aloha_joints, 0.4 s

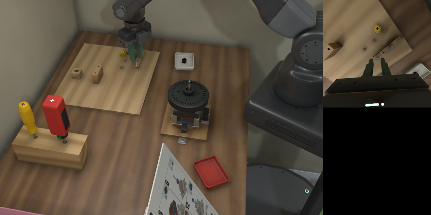R joints -18 55 80 0 45 28, 599 103 857, 0 0 -100, -18 -98 0, 21. Torso joints 508. Camera -86 896 1633, 42 -58 -70, -81 -59 1
[-0.307, 0.968, 1.393, 0.006, 0.778, 0.484, 0.19, 0.508]

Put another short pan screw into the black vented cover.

[-0.309, 0.967, 1.395, 0.005, 0.780, 0.488, 0.19, 0.508]
